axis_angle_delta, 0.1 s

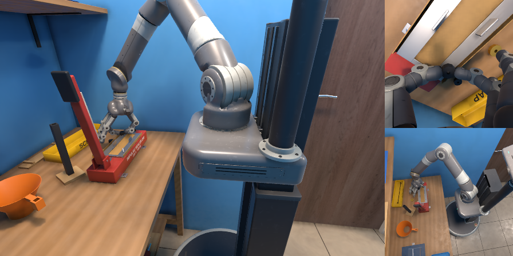R 532 -252 78, 9 8 -99, 76 64 12, 19, tips 0 -23 157, 30 94 176, 0 19 160, -30 95 177. Base. Camera 85 561 511, 11 -90 -43, -99 -12 -1

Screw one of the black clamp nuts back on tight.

position: 0.0 0.0 0.0; gripper: 2.2; thumb: 0.0 -0.2 0.0; index: 0.0 0.0 0.0; middle: 0.0 0.2 0.0; ring: 0.0 0.0 -0.1
